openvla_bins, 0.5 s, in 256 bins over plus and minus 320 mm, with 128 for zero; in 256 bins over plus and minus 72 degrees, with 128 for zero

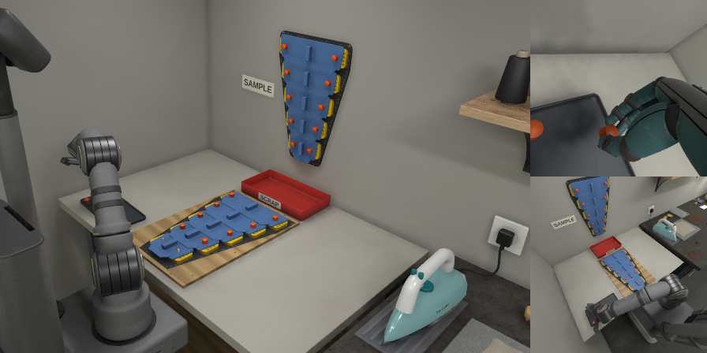R -513 38 1582, -4 90 44, 33 -40 85, 11, tips 13 26 104, 18 50 106, 3 49 106. Base. Camera 809, 4 -90 -44

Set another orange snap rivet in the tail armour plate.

166 146 91 126 175 151 0 128 129 128 128 127 128 128 127 128 128 128 128
